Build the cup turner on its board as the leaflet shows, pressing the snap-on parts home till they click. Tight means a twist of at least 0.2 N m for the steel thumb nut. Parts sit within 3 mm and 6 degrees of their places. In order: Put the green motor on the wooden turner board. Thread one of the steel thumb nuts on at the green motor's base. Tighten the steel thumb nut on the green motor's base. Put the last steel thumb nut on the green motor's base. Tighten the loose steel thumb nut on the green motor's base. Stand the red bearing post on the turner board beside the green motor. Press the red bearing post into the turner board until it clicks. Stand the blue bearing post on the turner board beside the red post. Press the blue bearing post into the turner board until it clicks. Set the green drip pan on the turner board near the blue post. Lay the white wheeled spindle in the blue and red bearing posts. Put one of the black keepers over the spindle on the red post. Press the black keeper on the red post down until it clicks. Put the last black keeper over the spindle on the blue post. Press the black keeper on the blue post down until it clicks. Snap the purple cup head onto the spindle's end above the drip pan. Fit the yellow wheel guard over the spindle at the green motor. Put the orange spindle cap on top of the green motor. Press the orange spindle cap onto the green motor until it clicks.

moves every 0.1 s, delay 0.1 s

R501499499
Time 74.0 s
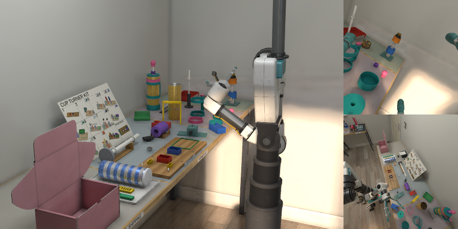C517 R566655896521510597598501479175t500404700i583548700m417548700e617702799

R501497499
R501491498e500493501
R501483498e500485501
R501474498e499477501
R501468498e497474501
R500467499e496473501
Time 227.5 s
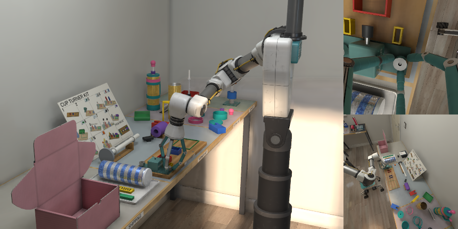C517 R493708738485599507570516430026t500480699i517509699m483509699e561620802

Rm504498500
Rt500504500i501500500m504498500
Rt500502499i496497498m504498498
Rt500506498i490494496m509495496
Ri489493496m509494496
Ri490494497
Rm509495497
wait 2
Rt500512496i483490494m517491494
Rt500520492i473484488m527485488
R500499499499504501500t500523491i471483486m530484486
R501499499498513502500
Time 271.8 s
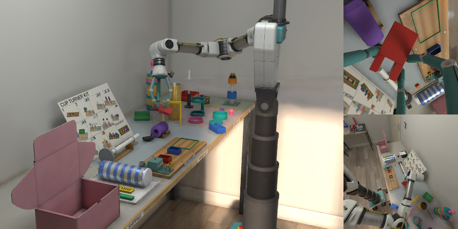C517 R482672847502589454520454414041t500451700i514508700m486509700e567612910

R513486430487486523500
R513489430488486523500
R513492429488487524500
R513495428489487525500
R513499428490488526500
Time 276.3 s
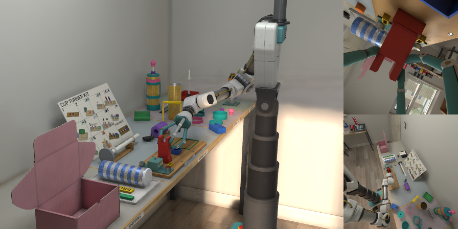C517 R493691766461538416591499458041t500451700i514508700m486509700e589651887

R500502498
hold
hold
hold
hold
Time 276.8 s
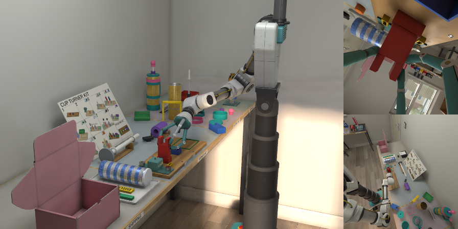C517 R493692765461538416591499458041t500451700i514508700m486509699e588651887

hold
R501501499
R501504499
R501507499
R501510499
R500510499
R500508498
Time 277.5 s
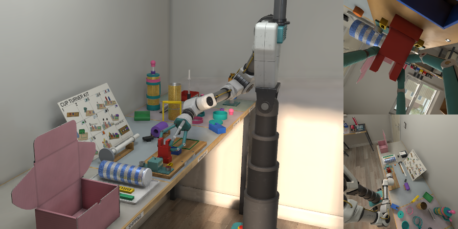C517 R493695765461538416591499458041t500451700i514508700m486509699e588651887

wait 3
R501499499
hold
hold
Rt500481500i503501500m497500500
Ri504502500m496500500
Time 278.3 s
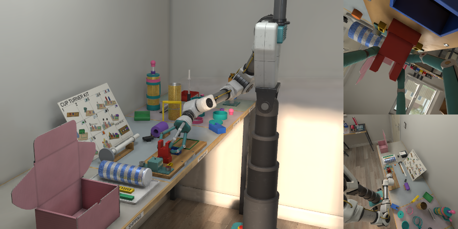C517 R493696765461538416591499458041t500451700i514508700m486509699e588651886

Rt500481499i505503500m495502500
hold
Rt500502500i499500500m501501500
Rt500506500i497499500m503500500
Rt500506500m503499500
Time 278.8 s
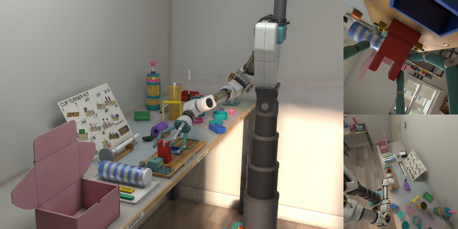C517 R493696765461538416591499458061t500431700i518510699m481510699e588651887

hold
hold
Rt500501500
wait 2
R501498500
R502496501
R503491504
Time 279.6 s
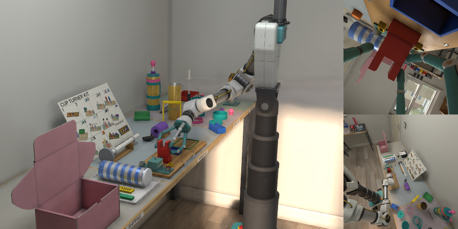C517 R493696765461538416591499458053t500438700i516509699m484509699e588651887

R504485507502501499500
R505479508504501496500
R505475508508502492500
R503474504514503487500e494503494
R499475501519506482500
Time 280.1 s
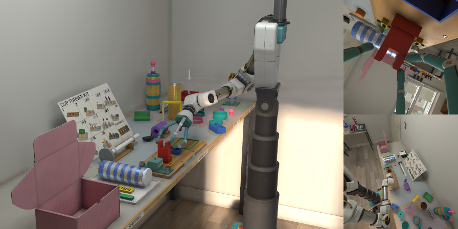C517 R495691768462543418590497457053t500438700i515509699m484509699e590650888

R495476497523508478500t500501500
R491478495526510476500t500502500
R489479492529511476500
R488482489530512476500
R487484487531513477500
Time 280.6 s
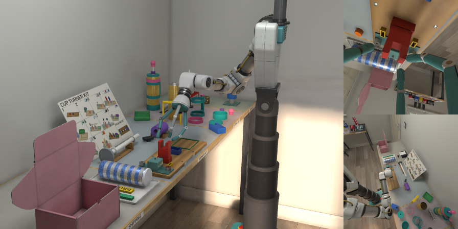C517 R493684769472575440583487445052t500439700i515509699m484509699e573650879

R487486486531514478500
R488489486531514480500
R489493486530513482500e440462436
R491496488526511485500e450459448
R493499491521509489500e460461461
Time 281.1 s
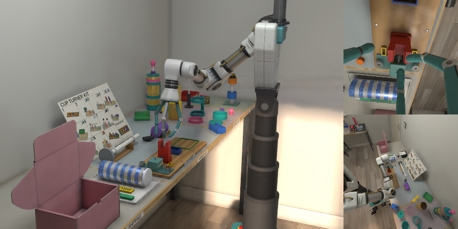C517 R489681766491598480567491426051t500439700i515509699m484509699e543638854

R496500495514506493500e475472477
hold
hold
hold
hold
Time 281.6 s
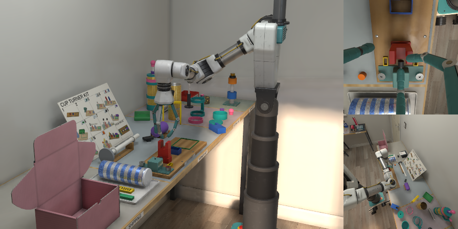C517 R488681766500600500560500420051t500439700i515509699m484509699e533628843

hold
R501500499t500505500i496497500m504498500e498496503
R501501499t500510500e496493504
R501502500t500511500i496497500m504498500e495491506
R501503499t500511500i498499500e495491506
R501504499t500512500m501499500e495491506
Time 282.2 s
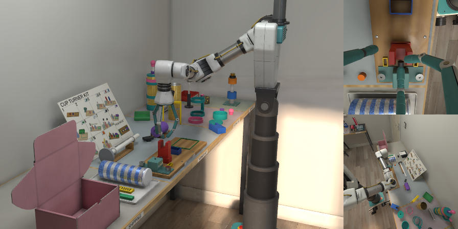C517 R488682766500600501560500420040t500448700i512506699m488507699e532626844

R501504499t500512500e495491506
R500504499500501500500t500512500e496491506
R501505499t500513499e496491505
R500504499t500513499
R501505499t500513500
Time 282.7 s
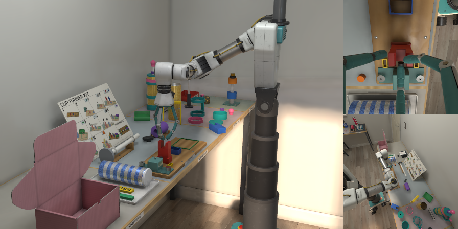C517 R488684766500600500559500419026t500467700i511506699m489506699e530622846

R501505499t500511500
R501505499t500511500
R500507499t500503499i494496498m507496498
R500509499500500501500t500512495i481489492m519489492
R501513499t500502500i501501500m499501500
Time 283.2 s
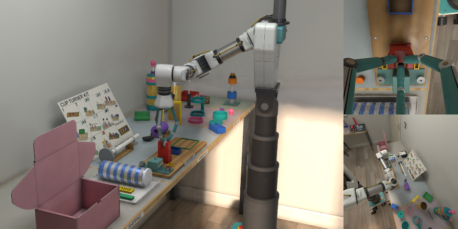C517 R488686766500600500559500419012t500485699i510506699m490506699e530622847

R502516499t500506499i494497498m505497498
R503520498t500511497i484493493m515493493
R503524497t500515495i478488489m522488489
R504527496t500512497i481491491m519491491
R504528495t500512498i480490490m520490490
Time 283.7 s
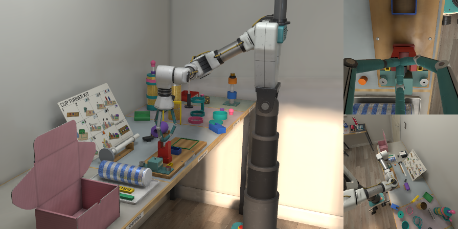C517 R487687767497600501559502419000t500493693i504501697m496501697e530623847

R505528494t500513498i478489488m521488489
R505528494t500515497i475488486m523486487
Rt500515497i473487485m525484486
Rt500517496i470485483m527483484
R498501497500500500500
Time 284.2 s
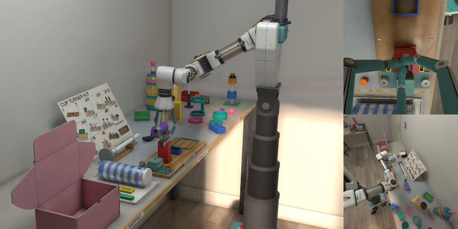C517 R486688768496600501559503419000t500495691i504500697m498503696e530623846

Rt500516498i471486484
Rt500514498i474488486m523485487
Rt500514497i472487485m524484486
R500503498t500515495i471486483m525483485
R501502499t500516494i470485482m526482484
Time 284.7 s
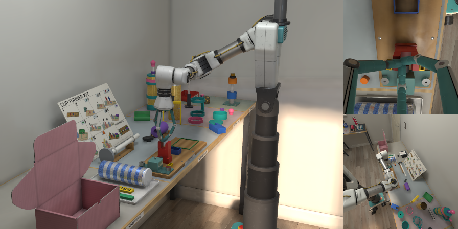C517 R486687767496600502559504419000t500496693i505500697m499504696e530622846

Ri471485482m525482484
R502501500
R502500500t500515494m524482484
R502499499t500514494i472486483m523483484
R503498499500500499500t500501500i487494492m509491493
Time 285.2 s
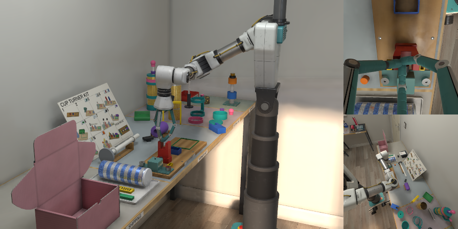C517 R486687767496600501559503419000t500497693i505500697m499504696e530623848

R504494498500500498500t500477505i513510501m483506502
R507487499499501497500t500463506i530519502m467516503
R509478503498504497500t500466505i530520503m467518504
R513472515497509496500e499487525
R517469529495514495500t500496500m493504500e503486541
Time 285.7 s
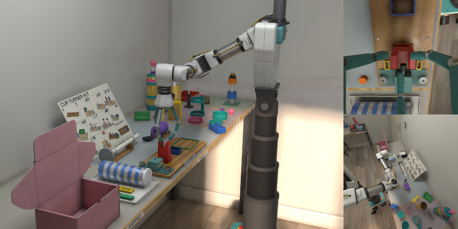C517 R488684767499600500558501418056t500463699i529516699m471516699e530622848

R522472545494519495500m499501500e509482560
R527478556493523494500e520486571
R530485564493525494500e531493575
R531490567493526493500
R532495569493526492500
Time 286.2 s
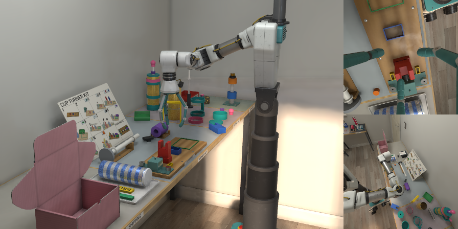C517 R496674784504600491534490407070t500459699i536520699m464521699e535617872

R532498569494526491500
R532500569494526491500
R531502568495526490500
R532503568495526490500
R532505568495525489500
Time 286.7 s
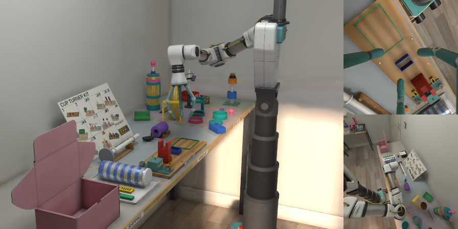C517 R509673812510597479497479402070t500459699i536520699m464521699e557618899

R532506568495525489500
R532507568496525488500
R532508568496525487500e568483532
R532509568496525487500
R532511568496524486500
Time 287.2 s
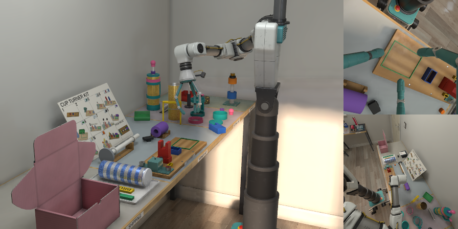C517 R522676840515593468459476412070t500459699i536520699m464521699e585613917

R532512567497524486500
R532514567497524485500
R533517566498524485500
R533521563498523485500
R532525559498522485500
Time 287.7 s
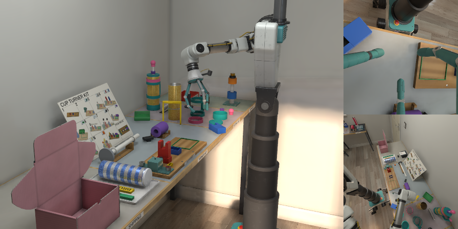C517 R535681867521588457428484433070t500459699i536520699m464521699e607604925

R529531548498519486500
R525534536499516487500
R518533521499511491500
R512528509500507494500
R507518502
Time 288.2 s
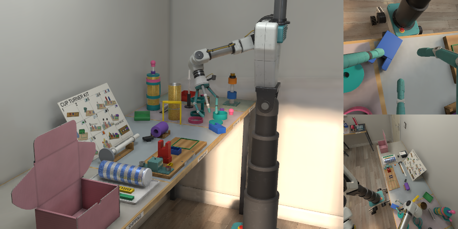C517 R546693886524582448411497454070t500459699i536520699m464521699e615602926

R504508499501502499500
hold
hold
hold
Rt500481500i487493500m513493500
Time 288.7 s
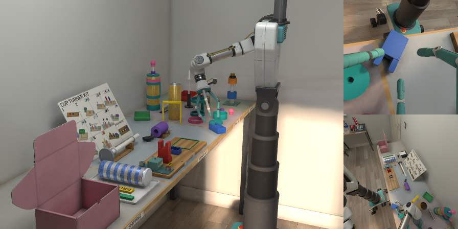C517 R547698887525582448410500457070t500459699i536520699m464521699e615603925

Ri486492501m514492501
Ri486492501m514492501
Ri489494500m511493500
hold
hold
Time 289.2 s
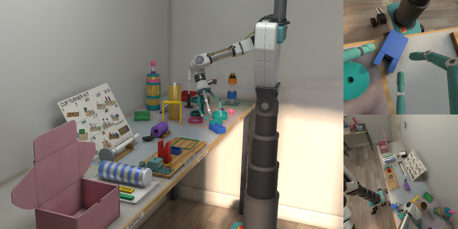C517 R547698887524582448410500457058t500440699i520511700m480512700e615603925

hold
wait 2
R500502497
R500507496
R501515493
R502522491501499500500
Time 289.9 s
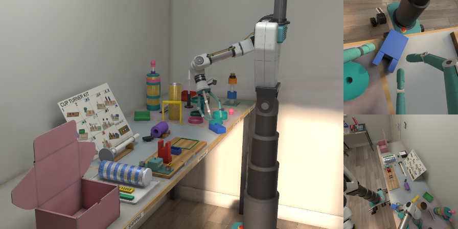C517 R547699886524582448410500457051t500440699i516509700m484509700e615603925

R504526490
R504526490
R503521491
R503516494
R502509496
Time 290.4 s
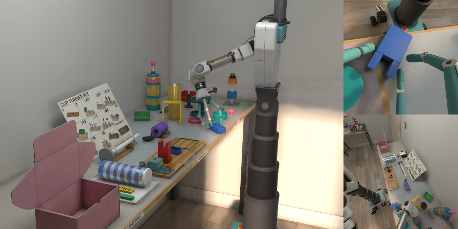C517 R548709883525582448410500456051t500440699i516509700m484509700e613608923

hold
hold
hold
hold
Rt500516500i498498500m502499500
hold
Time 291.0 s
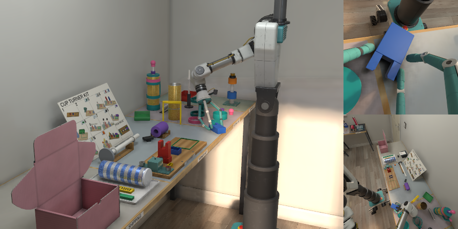C517 R549711883525582448410500457051t500440699i516509700m484509700e613610923

Rt500515500i498499500m502499500
Rt500516499i498498499m502497499
Rt500517499i496496499m503494499
Rt500518498i495493498m504491498
Rt500518498i494489498m505486498
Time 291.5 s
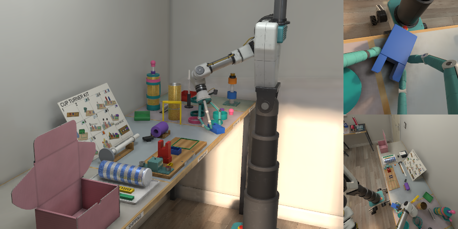C517 R549711883525582448410500457043t500454700i514512700m486512700e613610923

Ri494485497m506482497
Ri493482496m508481496
hold
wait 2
R501495499
R501490499
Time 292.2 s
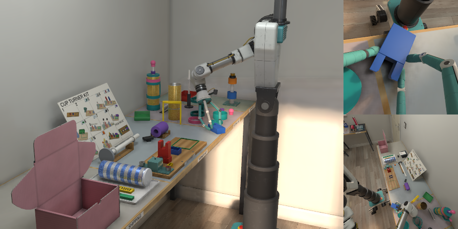C517 R549711883525582448410500457041t500451700i514508700m487509701e613610923

R500483499
R500480499
R500483499
hold
hold
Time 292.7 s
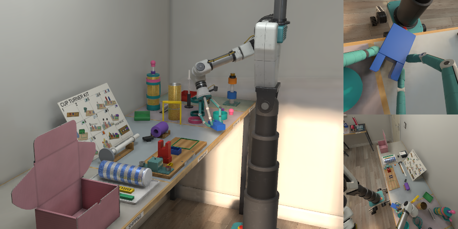C517 R549706883525582449410500457041t500451700i514508700m486508701e614607924

hold
hold
R500495497499498502500
R499491494498496504500e502494502
R496483487496491509500e504491503
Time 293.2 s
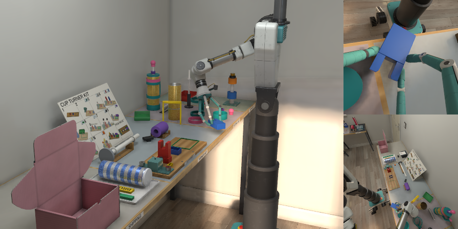C517 R548705883525582448410499456041t500451700i514508700m486508701e614606924

R492476480494487515500e506488504
R487470469491481522500
R483467460490477526500
R480468452489474529500
R478471448490473531500
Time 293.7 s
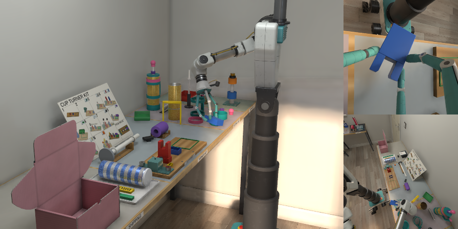C517 R543695872516582445426472438041t500451700i514508700m486508701e616602925

R476475446490473532500
R476478444491473533500
R476480443493473533500
R475482443494474533500
R475484443495474534500
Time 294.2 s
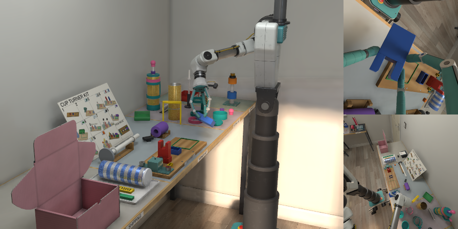C517 R533685850503578438474440424041t500451700i514508700m486508701e615605925

R475486442495475534500
R475487442497475535500e486521491
R475489441498476535500e484523489
R474490441499476536500
R474492441499476536500
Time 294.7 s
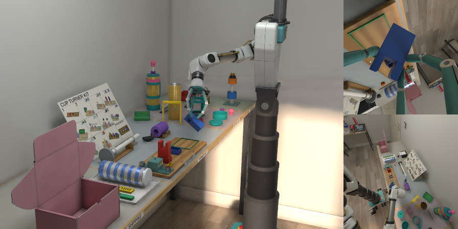C517 R521680826489573432532438428041t500451700i514508700m487508701e609614921

R475495440500477536500
R474498441501478537500
R475504442502479537500
R476510446503480536500
R481518453504483532500
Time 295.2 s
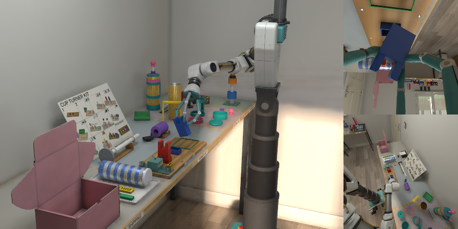C517 R510679802477564427578467447041t500451700i514508700m487508701e600628912

R485523463503486528500
R491524476502491520500
R496521487501495512500
R499513494501498506500
R500507497
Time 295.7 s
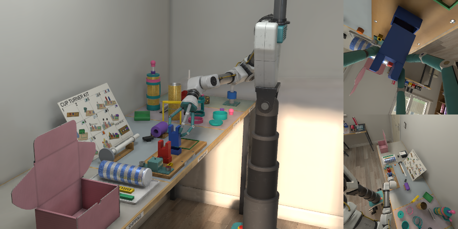C517 R505688790470558424592495460041t500451700i514508700m487508701e597638903

hold
hold
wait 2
R501501500
R501502500
R500503501500500501500
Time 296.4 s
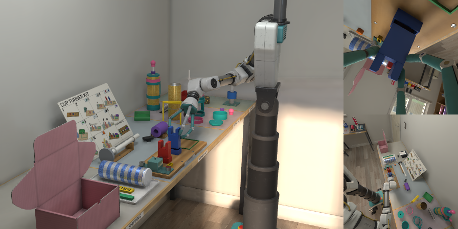C517 R504689790469558425592497460041t500451700i514508700m487508701e597639903

R500503500
R500502499
R500501498
R501500498
R501500498
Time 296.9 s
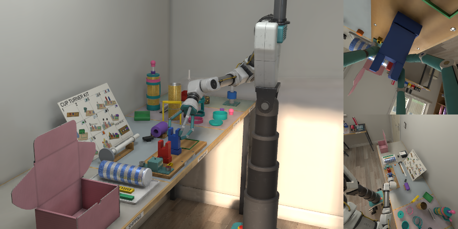C517 R504690791469558424592497460041t500451700i514508700m487508701e597639902

R502500498
R502500499
hold
R501500500
hold
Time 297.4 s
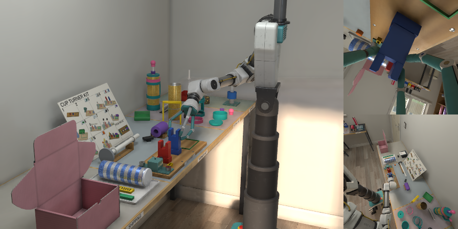C517 R505691791469558424592497460041t500451700i514508700m487508701e598639902

R500501500
R500502499
R500502498
hold
hold
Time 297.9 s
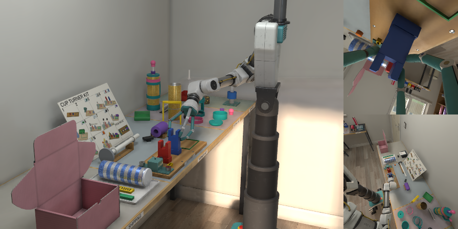C517 R504692791469558424592497460041t500451700i514508700m487508701e598640902

hold
R501502499
R501504499
R501507499
R501509499
R501509499
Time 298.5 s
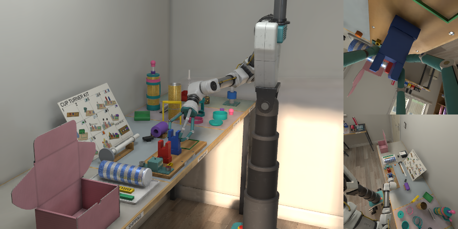C517 R504693791469558424592497460041t500451700i514508700m487508701e598640902

R501508499
hold
hold
hold
hold
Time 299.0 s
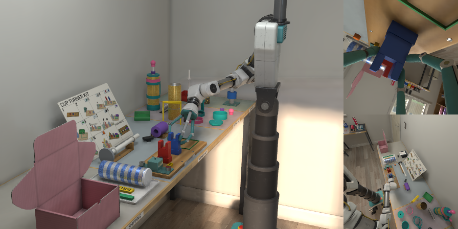C517 R504696791469558424592497460041t500451700i514508700m487508701e598641901

Rt500488500i502502499m497501498
Rt500481500i503503498m495502498
Rt500481499i505504498m494503498
Ri503503499m497502500
R500499498t500503500i500500501m501500501
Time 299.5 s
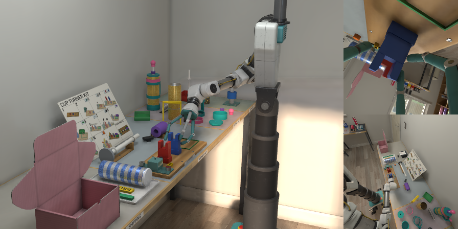C517 R504696791469558424592497460060t500432700i517511698m482510699e598641901

Rt500507501i498498501m503499501
Rt500507501
Rt500504500i498499500m502499500
Ri499499500
hold
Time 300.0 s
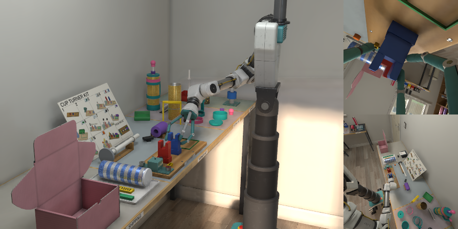C517 R504696791469558424592498460052t500439700i516509699m484509700e598641901

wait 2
R501498500
R502495501
R503489504500500499500
R503483505501500498500
R503478506504502495500
R503474506509504492500
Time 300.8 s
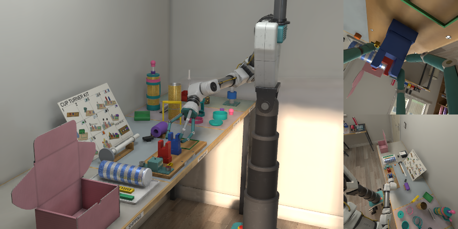C517 R505694792469558424592497460051t500440700i516509699m484509699e598639903

R501473503514507487500
R497474499519509482500
R492476495524512479500
R489479491527515477500
R487481488529517478500
